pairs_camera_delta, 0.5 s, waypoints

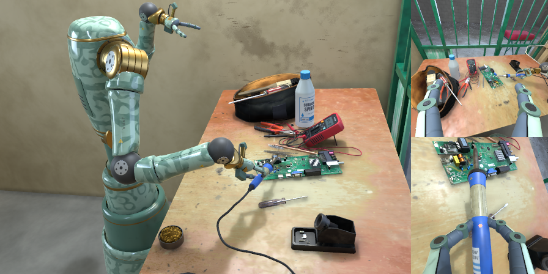R 146 110 1067, 62 44 65, 78 -26 -57, 12, tips 0 -11 95, 0 12 96. L -48 -353 1288, 86 45 -23, -45 48 -76, 83, tips 0 50 96, 0 -49 97. Camera 734, -11 -86 -50

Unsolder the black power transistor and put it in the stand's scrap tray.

R: position x=+26 y=-52 z=-16 rotation rx=-24.7 ry=-11.2 rz=-19.1 grip=-12 thumb thumb_x=+0 thumb_y=+29 thumb_z=-23 index index_x=+0 index_y=-39 index_z=-42 | L: rotation rx=+0.0 ry=+0.0 rz=-0.1
